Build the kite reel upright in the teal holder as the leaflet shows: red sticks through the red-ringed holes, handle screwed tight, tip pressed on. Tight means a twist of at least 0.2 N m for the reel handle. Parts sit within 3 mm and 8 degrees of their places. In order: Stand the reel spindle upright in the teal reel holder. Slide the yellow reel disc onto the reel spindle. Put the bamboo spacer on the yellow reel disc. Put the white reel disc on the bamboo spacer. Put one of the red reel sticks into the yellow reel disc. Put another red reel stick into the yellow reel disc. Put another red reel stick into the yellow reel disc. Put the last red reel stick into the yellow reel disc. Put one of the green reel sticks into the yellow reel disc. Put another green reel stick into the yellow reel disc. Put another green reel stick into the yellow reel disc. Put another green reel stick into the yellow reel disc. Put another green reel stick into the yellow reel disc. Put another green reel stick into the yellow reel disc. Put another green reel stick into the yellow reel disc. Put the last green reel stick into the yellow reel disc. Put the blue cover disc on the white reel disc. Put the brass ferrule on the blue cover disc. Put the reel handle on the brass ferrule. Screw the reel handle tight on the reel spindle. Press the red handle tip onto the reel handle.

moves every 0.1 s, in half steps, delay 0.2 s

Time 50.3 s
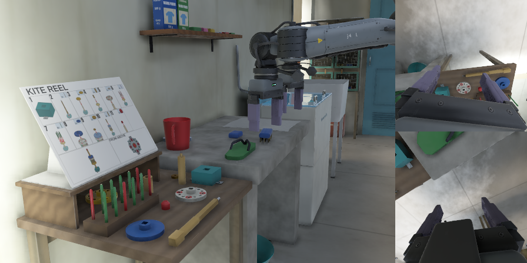C512 R579550580500600500571500570094e669483572 L542549501500600500429500430094e626484480

B502502490
B502502492
B501501493
B501501494
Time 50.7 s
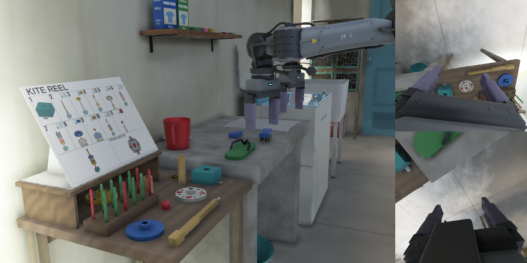C512 R580550583500600500573500568094e669483572 L541549506500600500427500432094e624484482

B501501496
B500500498
hold
hold
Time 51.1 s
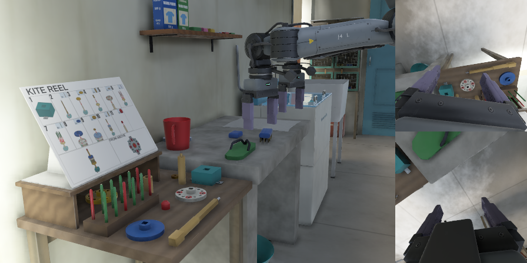C512 R580550584500600500574500567094e670483572 L540549507500600500426500433094e622484482

hold
hold
hold
hold
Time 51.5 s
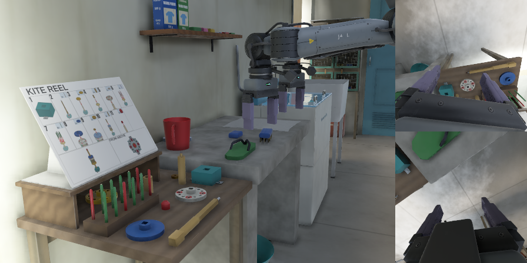C512 R581550584500600500574500567094e670483572 L540549507500600500426500433094e623484482

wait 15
B502500493
B507499479
B513498462
B517497449
B520496439
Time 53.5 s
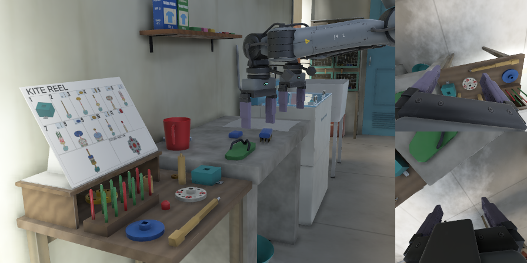C512 R582550588500600500577500564094e670483573 L539549513500600500423500436094e621484484

B522496434
B522496432
B521496435
B519497442
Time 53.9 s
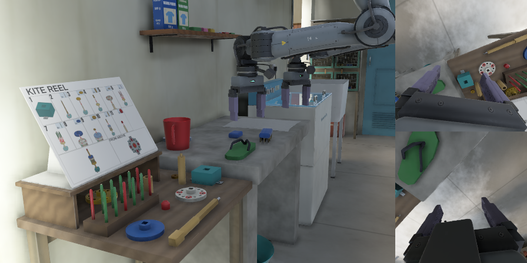C512 R592550609500600500588500548094e675483576 L535549544500600500412500452094e611484498

B516497452
B511498466
B505499482
hold
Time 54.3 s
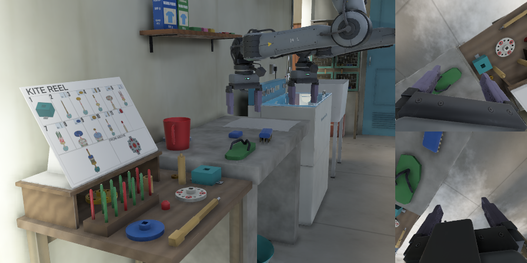C512 R604550626500600500595500533094e681483579 L537548571500600500405500467094e603484514

hold
hold
hold
hold
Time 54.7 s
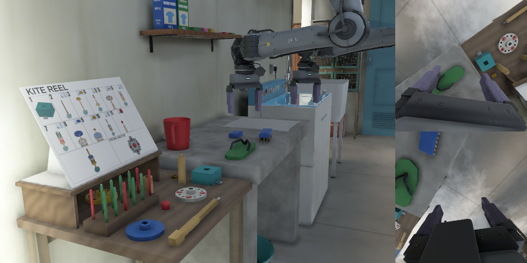C512 R605550626500600500595500531094e682483580 L537549573500600500405500469094e602484517

hold
L495510488498504499497
L487522472494510500490
L477536448487516501500
L468548433483520502482
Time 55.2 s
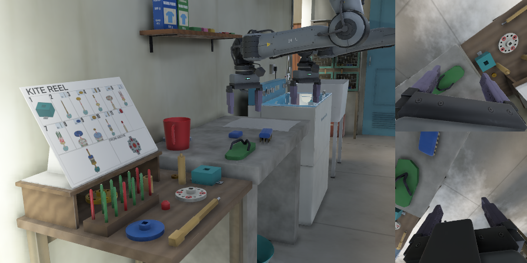C512 R605550627500600500595500531094e682483580 L537549572500600500405500470094e602484516

L464556426481524501500
L461558421481526501493
L461558421481526501500
L463556424481524501492
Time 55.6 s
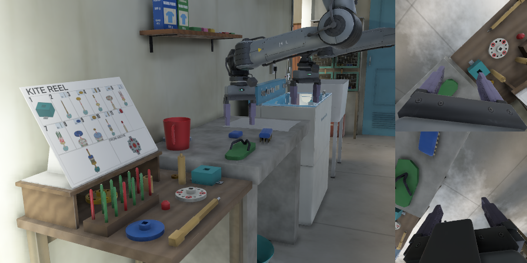C512 R605550627500600500595500531094e682483580 L530559559498599488401496485076e591484507

L463556424481524501500
L463556424481526501493
L463556424481526501500
L463556424481524501492
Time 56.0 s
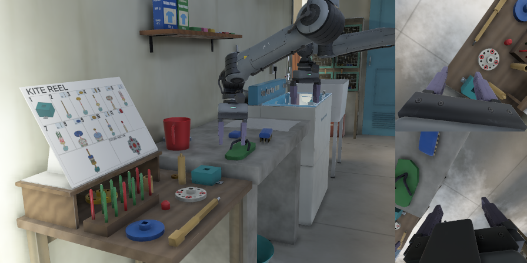C512 R605550627500600500595500531094e682483580 L522572542494596474400495505061e573479496

L462556426481524501500
L462556428483526502493
L462554426483524502500
L463550430483522502497
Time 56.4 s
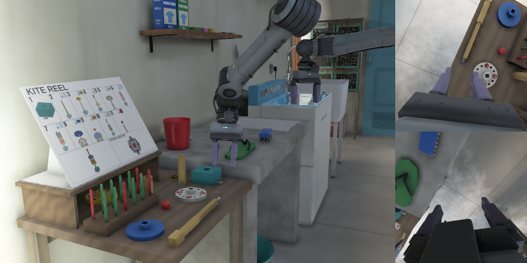C512 R605550627500600500595500531094e682483580 L514585525487591461403497525046e558474494

L471538447487518503500
L482524468491512502500
L494512484
hold
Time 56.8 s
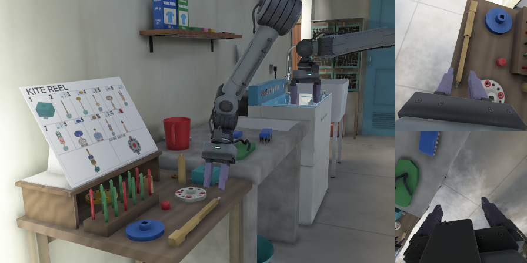C512 R605550627500600500595500531094e682483580 L506596510478586453409499541036e549473500

hold
hold
L500504500
L500510500
L502518501
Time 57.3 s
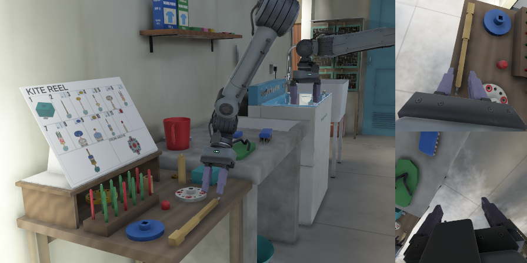C512 R605550627500600500595500531094e682483580 L505597508477585452410500543036e549473501

L501524502
L501528502500502500500
L499528502
L500526500
